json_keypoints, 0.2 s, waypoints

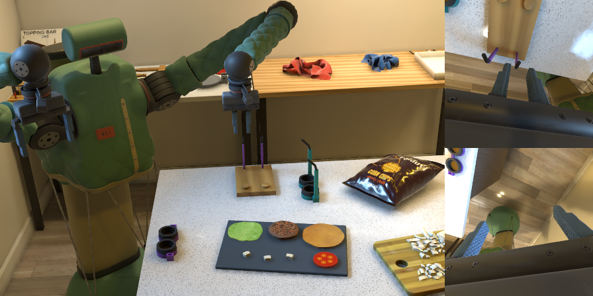R 634 -406 324, 0 0 -100, 0 -100 0, 110. L 632 206 168, 0 0 -100, -59 -80 0, 28. Base. Camera 1963 -820 936, -73 52 -44, 60 80 -6
{"right": {"points": [633.8, -406.1, 444.4, 633.7, -340.9, 324.5, 633.7, -470.9, 324.3]}, "left": {"points": [631.2, 206.3, 288.0, 617.3, 186.6, 168.1, 645.7, 225.0, 168.0]}, "base": [0.0, 0.0, 0.000]}

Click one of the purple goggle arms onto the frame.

{"right": {"points": [634.2, -405.8, 444.1, 634.0, -340.6, 324.2, 634.0, -470.6, 324.0]}, "left": {"points": [621.7, 214.1, 286.8, 607.2, 194.7, 166.8, 635.6, 233.1, 166.7]}, "base": [0.0, -0.1, 0.000]}
